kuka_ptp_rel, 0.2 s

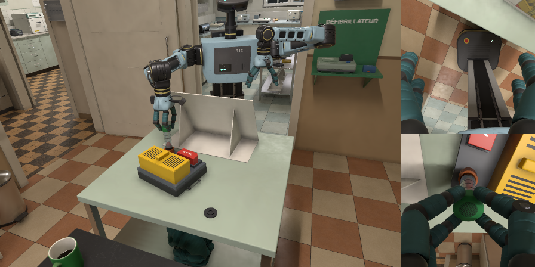R joints 82 39 -62 59 71 -107 38, 592 -338 179, 0 -2 -100, 92 -39 0, 8, tips 20 -11 129, 19 14 130, -19 16 130, -19 -15 130. L joints 113 44 -87 126 -66 95 -6, 332 107 248, 0 0 -100, 0 -100 0, 112, tips 19 66 131, 19 -66 131, -19 -66 131, -19 66 131. Torso joints 706. Base. Camera 1518 -223 632, -88 2 -47, 5 100 -5

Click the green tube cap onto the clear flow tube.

R: PTP_REL {A1 -0.03, A2 0.06, A3 0.02, A4 0.11, A5 0.02, A6 0.00, A7 0.04}
R: GRIP(6.5)
R: SET_thumb({thumb_x 0.2, thumb_y -15.0, thumb_z 5.4})
R: SET_index({index_x 0.0, index_y 18.4, index_z 7.4})
R: SET_middle({middle_x 0.0, middle_y 18.1, middle_z 7.7})
R: SET_ring({ring_x 0.0, ring_y -18.2, ring_z 8.6})
L: PTP_REL {A1 0.01, A2 0.01, A3 0.00, A4 0.06, A5 0.00, A6 -0.02, A7 0.04}
